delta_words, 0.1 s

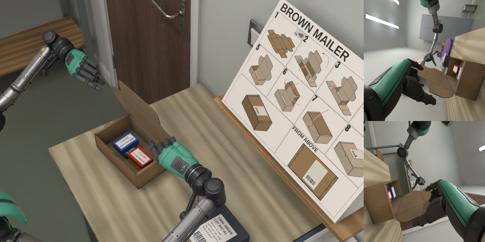R -48 1093 870, -15 51 85, -83 -53 17, 63, tips 15 -6 124, 15 100 126, 6 44 74, -10 40 66, -21 39 60. L -263 1092 1133, 81 52 -27, -7 54 84, 62, tips 15 5 125, 15 -99 125, 6 -44 74, -10 -40 67, -21 -40 60. Base. Camera 2083, 0 74 67, 100 1 0

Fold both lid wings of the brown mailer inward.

R right 27 away 34 tipaway 0 close 1t500500500i500500500m500500500r500500499l500500500 L right 32 away 15 tipaway 0 open 1t500500500m500500500r500499499l500500501 B500500500
